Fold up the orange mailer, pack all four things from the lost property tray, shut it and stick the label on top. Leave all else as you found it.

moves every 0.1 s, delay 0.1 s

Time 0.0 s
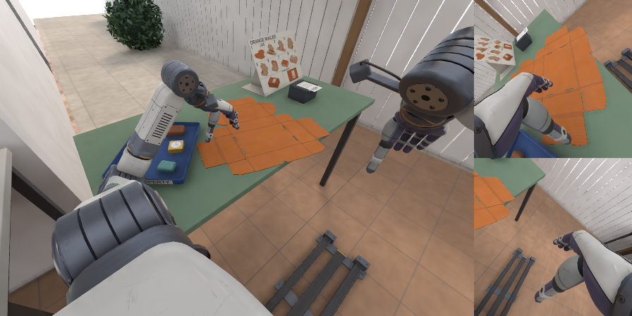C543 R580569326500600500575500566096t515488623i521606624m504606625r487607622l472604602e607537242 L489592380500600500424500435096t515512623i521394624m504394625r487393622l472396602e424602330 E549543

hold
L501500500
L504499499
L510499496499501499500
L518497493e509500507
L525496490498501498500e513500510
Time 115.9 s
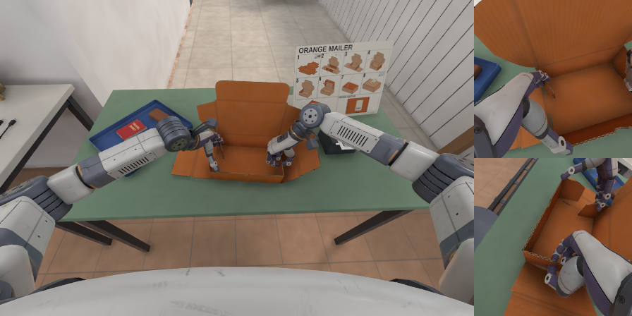C554 R539647346514596477402517511000t517534606i520549606m506546567r490541558l478541552e608586297 L485639351546587481500479402096t515525616i523381616m502382618r487381614l472385593e394596288 E500555

hold
Li480513502
Rt502512494i500495497r499501499
Lm523492495
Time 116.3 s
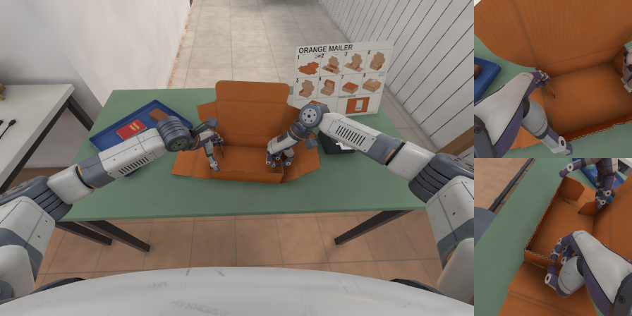C554 R539648346514596478402517511000t517534606i521548606m506547566r490542557l478541551e608586297 L485639351546587481500479402096t515525616i523382616m502382618r487381614l472385593e394596288 E500555

R500505499 L499510500500500499500
L499513499505500498500
L500516499509499498500
L501517499510497498500
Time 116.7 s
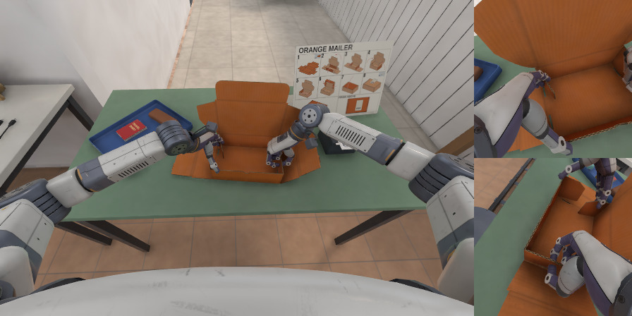C554 R539648347514596478402517511000t518535606i521549606m506547566r490542556l478541551e608586297 L485640351546588489500487401096t516525615i523382616m502384618r487381614l472385593e393598285 E500555

L503517500510495498500t500499501i479512503m524489495
L504517500509494498500
Rt502513493m500499499r500501499 L504515501506494498500t498499501m524488495
hold
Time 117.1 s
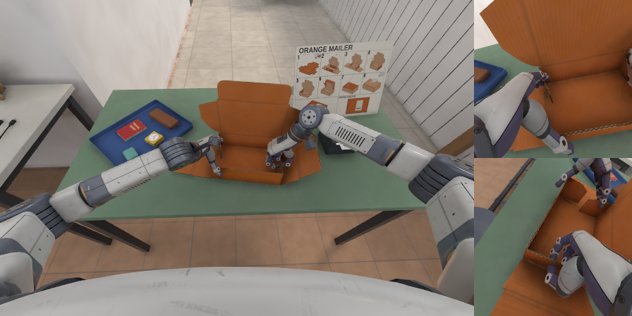C554 R539648346514596478402517511000t517535606i521549607m506547564r490542556l478541551e608586297 L486642352547588504506501400096t517525616i523380616m502380617r487381614l472384593e394602281 E500555

Li480514503
Rt503512493m500499499 Lt498498500i484513502m522502499
L502512500t498498500m522505500
Rt502509495i499495497 Lt498497501i485512502m521507501
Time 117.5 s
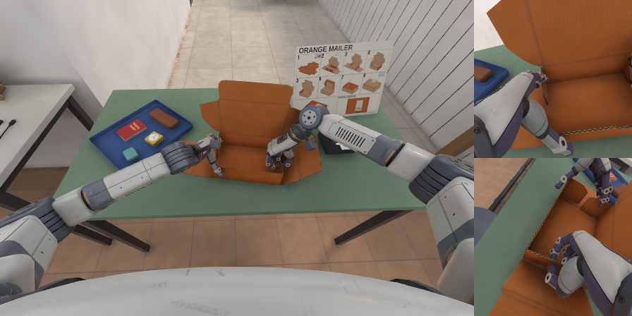C554 R539648346514596478402517511000t518535606i522550607m506546563r490543556l478541551e608586297 L486642352547588507509503400096t516526615i519383617m503370614r487381614l472384593e395605280 E500555

Rt500502499i499498499m500500501 L502512500499501499500t498497502m521509502
Rt500498500i501501500m500501501 Lt497496502i486510501m520511502
Rt500497500i502502500 Lt498495502i487510501m520513503
Rt500495499i501506500m500500501r500500501 L502512500498501499500i487509501m520515504
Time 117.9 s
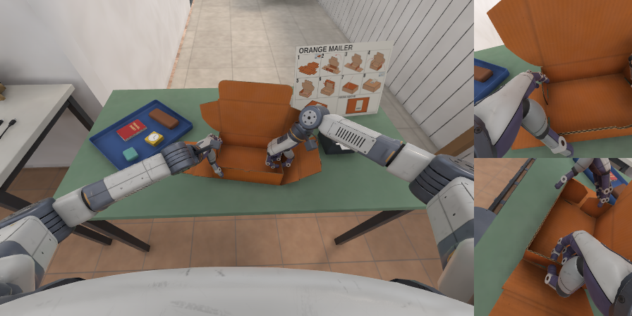C554 R539648346514596478402517511001t517533607i522551607m506547564r490543556l478541551e608586296 L486643352547588507509503400096t516527614i519384617m503370614r487381614l472384593e395605280 E500555

Rt499489500i500516501m500498505r500499502l500499504 Lt498496502i498502501m506512504r500506504l500505504
Rt500492501i498514501m500496507r500498506l500499503 Lt499494504i501502502m502512504
Rt500498500i497509500m500498507r500499504l501498506 Lt499494503i501502501m501512504
R500500502t500501500i497504500m500500506l501499504
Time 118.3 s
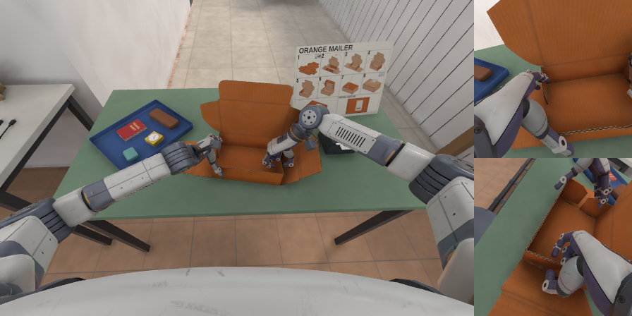C554 R539648346514597478402517511015t517524607i520566608m506543570r490541561l478540555e608586297 L486643352548588506508503400096t517527615i522383618m502374614r487386618l472389597e395605280 E500555

R499487505i498502500m500500507r500498503l501499504 L502510501i499502501m502508503
R497471509t500498500i498503500m500500506r500498503
R498461509501500501500m500500501r500499503 L501509501
R502459506503501502500t500496500i499504500
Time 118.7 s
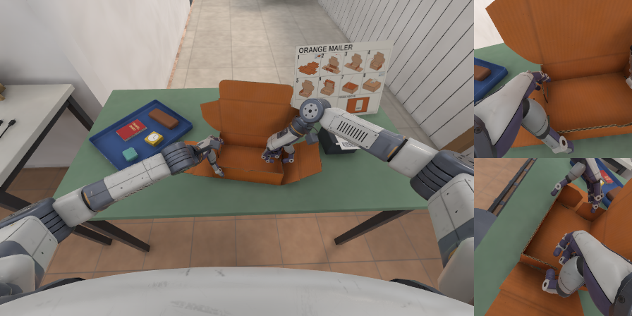C554 R538639348514597478402517511018t517524607i517570608m506544576r490539564l479539559e608583298 L486643352548588506508502400096t517523616i523384618m502376615r487387618l472389597e395605279 E500555

R512458501506502504500m500500498r500501502
R521457496509504506500t499495500i499505500e532480479
R526456493511504507500 Lt498501500i497501500m502505502
R527458492512505507500t499495501i499505500 Lt498502499i497500500
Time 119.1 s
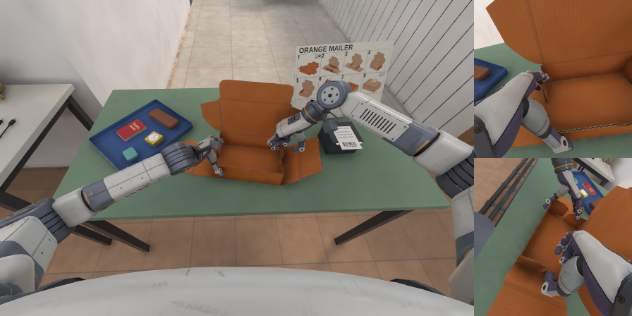C554 R543624347508599487402510516024t517520607i516574608m506544575r490540566l479539559e615578294 L486643352548587506508502400096t517521617i524384618m502377615r487387618l472389597e395605279 E500555

R532464492511505509500 Lt498503499m502504502
R539474491509507511500t499495503i499505503 Lt498502499i497499500
R549489490507509513500
R557501488506511515500t499496504i499504505
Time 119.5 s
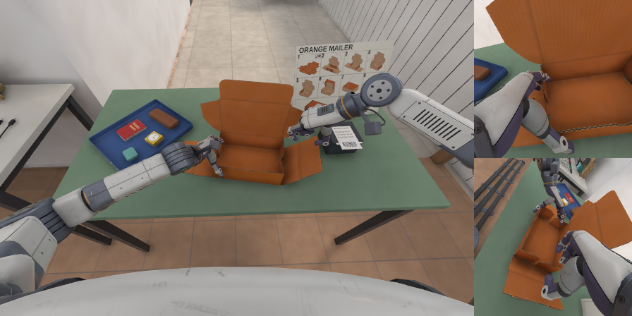C554 R555611344495600501403495524032t516514609i515580610m506544575r490540566l479539559e629571279 L487643352548587506508502400096t518525616i524383618m501376615r487387618l472389597e395605279 E500555

R561508487505512517500 Lt497500500
R558509488504511516500t500498503
R536506494503507509500
R516503499501503504500 Lt498501500
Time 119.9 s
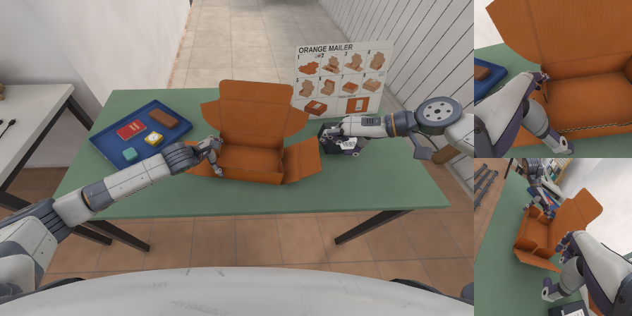C554 R577613339475596511411473538038t515511613i515583614m506544575r490540566l479539559e640562253 L486643352548588506508502400096t517525616i524382617m501376615r487387618l472389597e395605280 E500555

hold
hold
Lt498499500
hold
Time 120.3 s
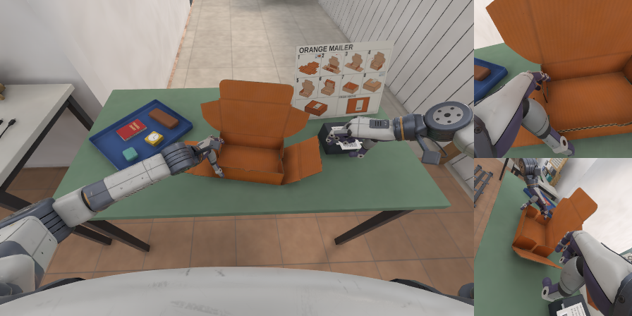C554 R578613339474596511412472538038t515511613i515583614m506544575r490540566l479539559e641562253 L487643352548587506508502400096t518526615i524382617m501376615r487387618l472389597e395605279 E500555

hold
R501502501 Lt497499500
hold
hold
Lt497499501
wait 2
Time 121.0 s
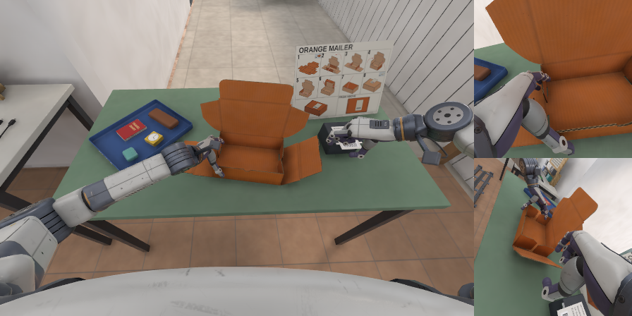C554 R578613339474596511412472538038t515511613i515583614m506544575r490540566l479539559e641562253 L487643352548587506508502400096t517525616i524382617m501376615r487387618l472389597e395605279 E500555

Rt500499501i500501502 Lt498499500
Rt501495506i500507507
Rt501487510i500515510
Rt497482508i501516508
Rt499485503i501511503
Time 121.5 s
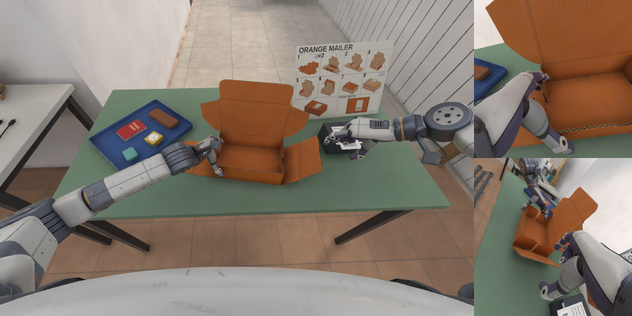C554 R578613339474596511412472538060t515497624i514600624m506544575r490540566l479539559e641562253 L486643352548588506508502400096t518525616i524382617m501376615r487387618l472389597e395605279 E500555

Rt501491499i501506499
Rt501496499
hold
hold
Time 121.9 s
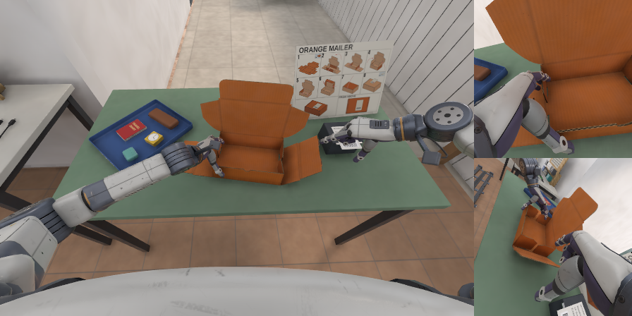C554 R578613339474596511412472538072t515488623i515606624m506544575r490540566l479539559e641562253 L487643352548588506508502400096t517526616i524382617m501376615r487387618l472389597e395605279 E500555

hold
Lt497500500
hold
hold
Lt497501500
hold
hold
hold
Lt498499500
hold
hold
hold
hold
Lt497499500
hold
hold
hold
Lt497499501
hold
hold
Lt498500500
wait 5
Lt498501499i497501500
hold
Lt497500500
Lt497497501i497502500m503505502
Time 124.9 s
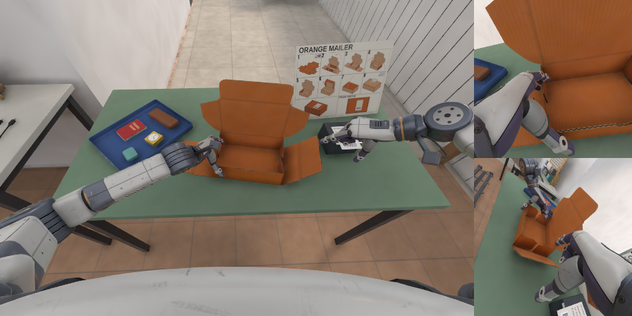C554 R578613339474596511412472538072t515488623i515606624m506544575r490540566l479539559e641562253 L487643352548588506508502400096t517524616i523384618m501376615r487387618l472389597e395605279 E500555

Lt497494503i497503501m503506502
hold
hold
hold
Lt498499500i498501500m503505502
Li498500500
Lt498500500m503504502
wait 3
Lt498500500i497500500
Lt498501499
hold
hold
Lt497498501i497501500
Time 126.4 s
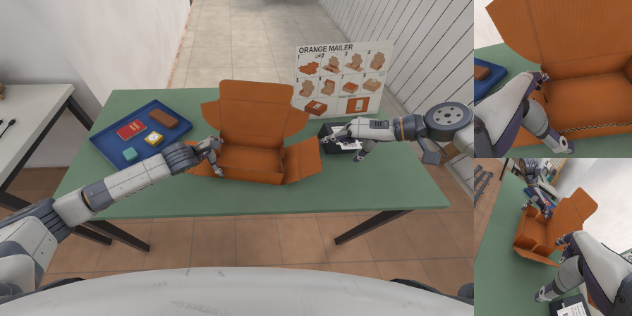C554 R578613339474596511412472538072t515488623i515606624m506544575r490540566l479539559e641562253 L487643352548588506508502400096t518524616i524384617m501376615r487387618l472389597e395605279 E500555

Lt497496502i497502501m503505502
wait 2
R502506501500501500500t500503501i500497501 Lt498500500i497501500
R504512500501503501500t500505502i500495502 Lt498502499i497500500
R505516499501504502500
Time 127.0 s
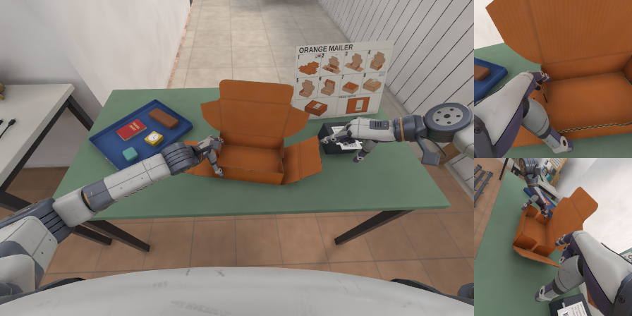C554 R578614339474596511412472538069t515489623i515604624m506544575r490540566l479539559e641562252 L487643352548587506508502400096t517522617i524384618m501377615r487387618l472389597e395605279 E500555

R505516499501503503500t500505501i500495501 Lt497502499m503504502
R505516500501503502500t500509502i500490502m500500499r500500499
R506516500501503502500t500503500i500497500m500500499r500500501 Lt497500500
R506516500501503502500t500502499i500498499m500499500r500500501 Lt497498501
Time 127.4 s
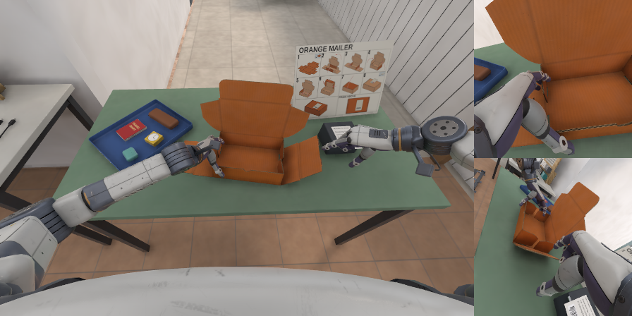C554 R580621338472595515415468542056t515498626i515594626m506544574r490540566l479539559e641562250 L487643352548588506508502400096t518525615i524383617m501376615r487387618l472389597e395605279 E500555

R506516500501503502500i500499499m500500501 Lt497497501i497502500m503505502
R505515500501504502500t500502499i500497499
R505515499501504502500t500505500i500495500 Lt498499500i497501500
R505516499501503502500t500506500i500495500
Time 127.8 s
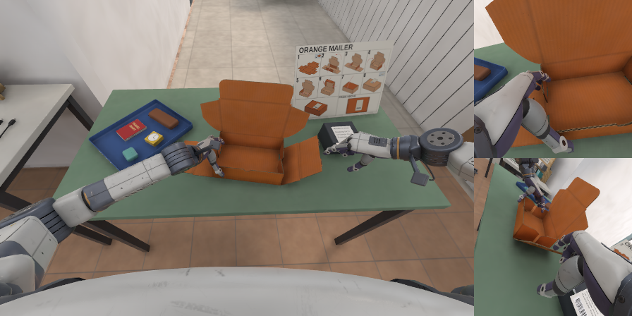C554 R582626337470594517418465546052t515500624i515591625m506544575r490540567l479539559e641562249 L487643352548588506508502400096t518523616i524384617m501376615r487387618l472389597e395605279 E500555

R504517500501503502500i500495501m500500499r500500499 Lt497498501i497501501
R499518502502502504500t500515500i500485500m500500497r500500497l500500499
R492518503503500506500t500505500i500496500m500500499r500500499l500500501e497512506
R481513505504497508500t500509500i500493499l500500499 Lt498500500i497501500
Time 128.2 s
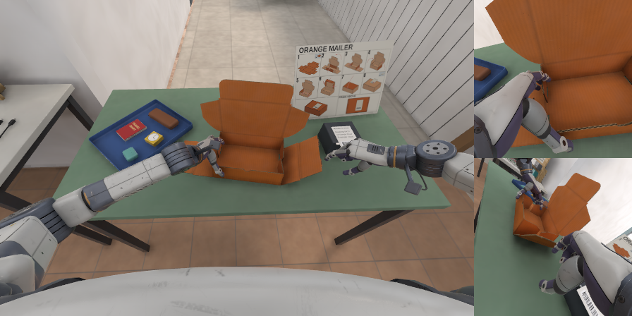C554 R583632337467592520421461547036t515511624i515580626m506544573r490540565l479539559e641564248 L486643352548588506508502400096t517522617i524384618m501377615r487387618l472389597e395605279 E500555

R473505508505494508500t500498500i500504500m500500502r500500501l500500501 Lt498502499i497500500
R467495509504493508500m500500501r500500501
R466489510503492507500t500498500i500503500 Lt498502499m503504502
R465488510503490506500
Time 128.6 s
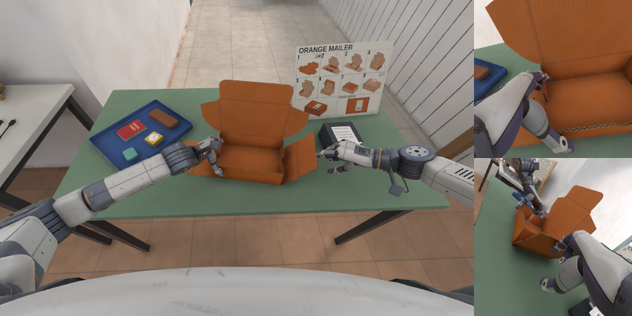C554 R570632340454586522422449537037t515511624i515583626m506544574r490540566l478539560e638573253 L486644352548588506508502400096t518524616i524383618m501376615r487387618l472389597e395605279 E500555

R464492511503489506500t500502500i500499500
R463497511502488506500t500501500
R464500511502487507500t500501500 Lt497498501
R467506511502487507500t500505500i500495500m500500499r500500499l501500499 Li497501500m503505502
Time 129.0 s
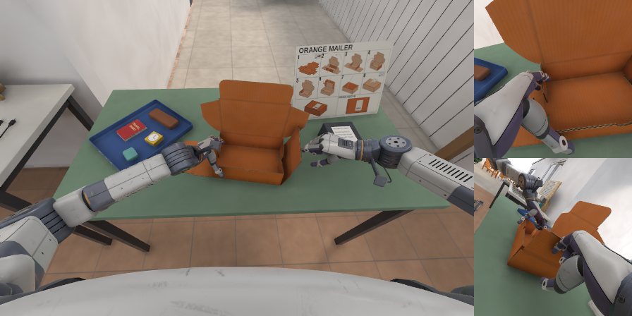C554 R556629343444581517422442523035t515512624i515581626m506544574r490540566l478539560e633582262 L486644352548588506508502400096t518524616i524383618m501376615r487387618l472389597e395605279 E500555

R471510511502487508500t500511499i500490499m500500497r500500497l501500497
R475512509501490507500t501521497i501481497m500500497e476530520
R477512507500493506500t501522496i502481496m500500497r500500497l501500497e477528514 Lt498500500
R479514505500496502500t499494501i499509502m500500502r500500502l500500502e482521510
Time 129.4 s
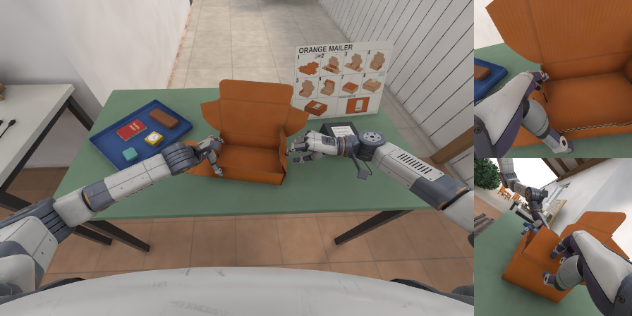C554 R545632346435575510426434511005t516532622i517559622m506544571r490540563l479539557e624593270 L486644352548588506508502400096t517523616i524383617m501376615r487387618l472389597e395605279 E500555

R481513505499498497500t499486502i498520504m500500502r500500502l500500502
R483514503498499489500i497528505m500500502r500500502
R486512502497500483500i498521502m500500502r500500501l500500501 Lt499499500
R490511501497501479500t500499500i498513500 Lt500498501i496503502
